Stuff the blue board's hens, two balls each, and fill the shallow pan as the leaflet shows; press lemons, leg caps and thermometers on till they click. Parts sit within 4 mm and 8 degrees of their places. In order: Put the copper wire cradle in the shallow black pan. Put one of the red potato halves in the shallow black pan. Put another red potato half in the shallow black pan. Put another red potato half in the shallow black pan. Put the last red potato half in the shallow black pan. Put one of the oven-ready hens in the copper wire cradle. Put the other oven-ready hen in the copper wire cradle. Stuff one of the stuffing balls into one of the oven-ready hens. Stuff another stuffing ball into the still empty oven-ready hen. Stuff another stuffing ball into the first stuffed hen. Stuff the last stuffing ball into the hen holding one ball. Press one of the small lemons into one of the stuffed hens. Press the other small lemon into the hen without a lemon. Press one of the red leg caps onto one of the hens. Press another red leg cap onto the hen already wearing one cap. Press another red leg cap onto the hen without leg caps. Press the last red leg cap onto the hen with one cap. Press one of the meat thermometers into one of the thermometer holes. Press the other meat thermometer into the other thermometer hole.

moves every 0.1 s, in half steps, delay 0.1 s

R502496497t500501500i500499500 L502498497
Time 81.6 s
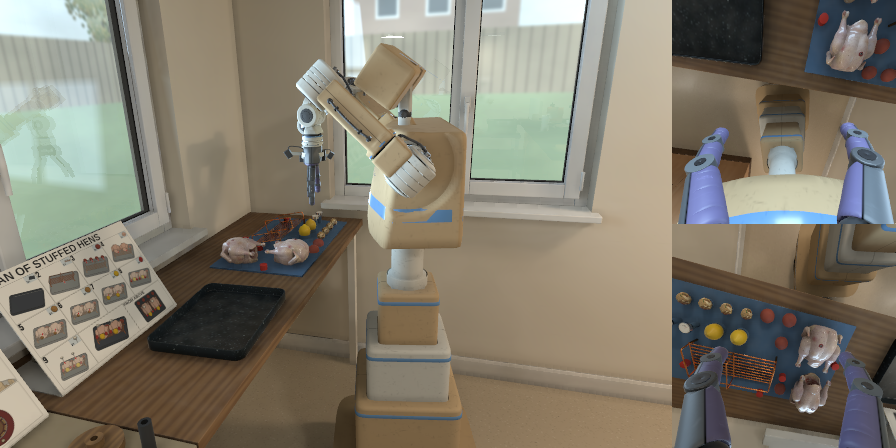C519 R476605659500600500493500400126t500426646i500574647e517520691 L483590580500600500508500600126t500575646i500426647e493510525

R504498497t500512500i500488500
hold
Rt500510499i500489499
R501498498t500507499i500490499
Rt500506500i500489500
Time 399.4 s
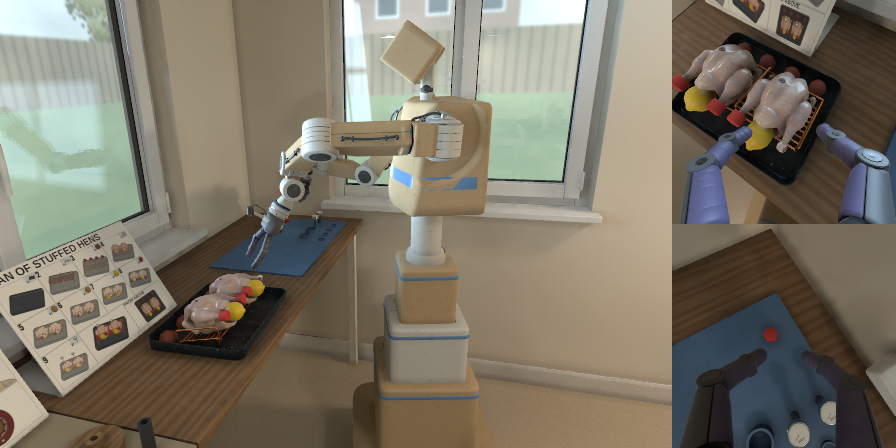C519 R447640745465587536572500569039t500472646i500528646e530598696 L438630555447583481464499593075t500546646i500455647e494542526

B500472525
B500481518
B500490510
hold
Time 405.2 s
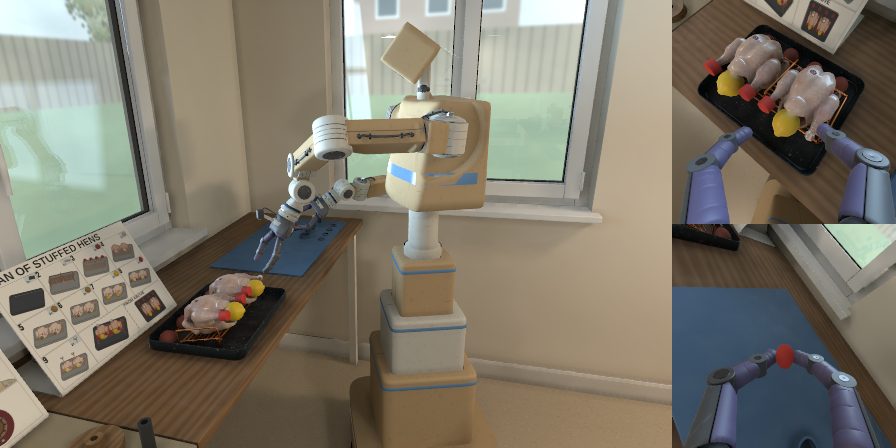C519 R459640651418551472445445563014t500485644i500515645e565610702 L445630545449583478459499591075t500546646i500455647e499540520

R524488383521444516500
R524488383522444514500
R524490383522444514500
R522490382522444514500
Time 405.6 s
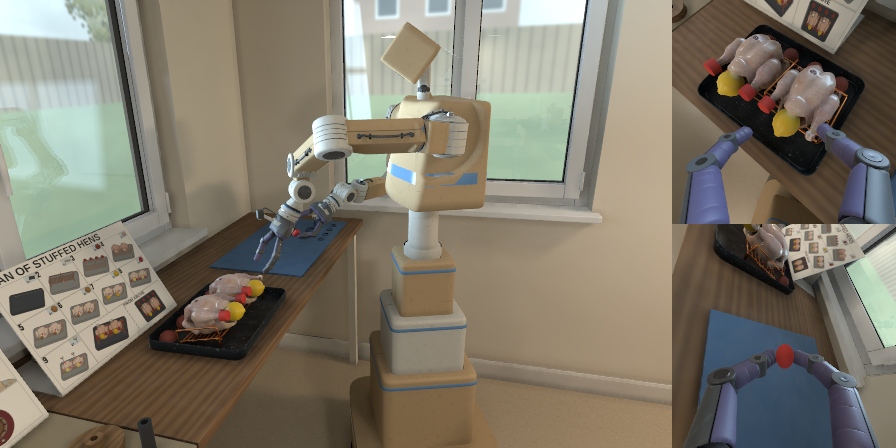C519 R464638625429548449434430527014t500485644i500515645e556611699 L445630545449583478459499591075t500546646i500455647e499540520

R522488382523444513500
R521488384524444514500
R520488390522446514500
R519490401519452511500
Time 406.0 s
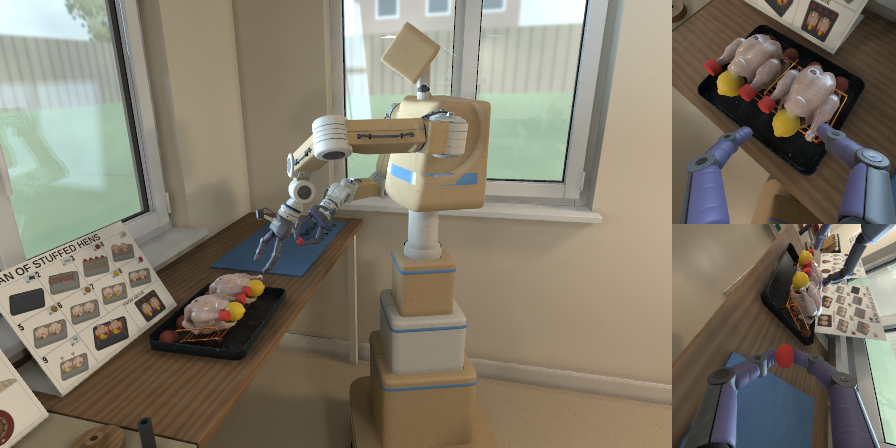C519 R469636599448552432439422487014t500485644i500515645e539611690 L445630545449583478459499591075t500546646i500455647e499540520

R516490422516462509500
R510492449510474506500
R507494474505486503500
hold
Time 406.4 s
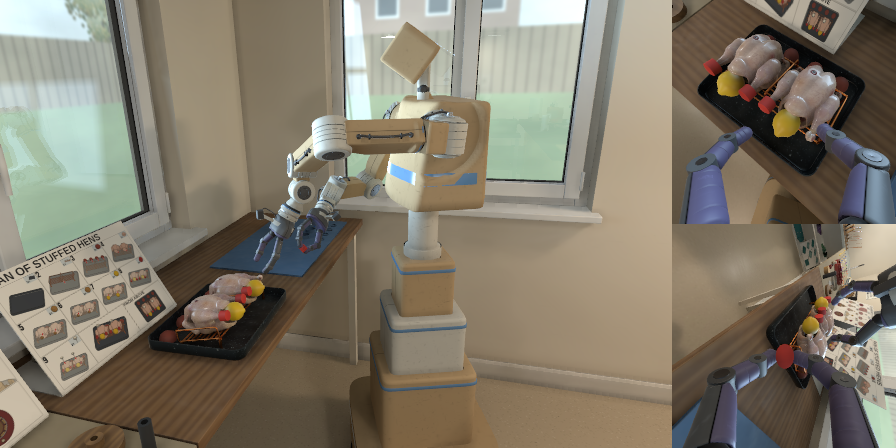C519 R472635584462556426450420466014t500485644i500515645e529608683 L445630545449583478459498591075t500546646i500455647e499540520

hold
hold
R500498500
hold
